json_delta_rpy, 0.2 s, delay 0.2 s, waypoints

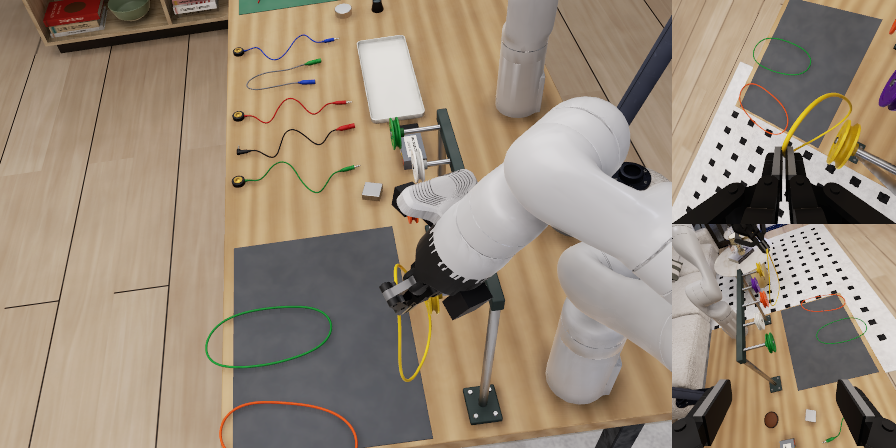R 391 -85 1301, -11 74 -66, 97 -5 -23, 85. L 318 405 1175, 41 -18 -89, -80 -54 -26, 2. Camera 318 843 1836, 10 -64 -76, -99 -3 -11

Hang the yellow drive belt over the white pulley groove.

{"right": {"position": {"x": 0.1, "y": 0.0, "z": 0.0}}, "left": {"position": {"x": 24.8, "y": -20.7, "z": -1.1}, "rotation": {"roll": 0.0, "pitch": 0.0, "yaw": -0.4}, "grip": 0.00}}
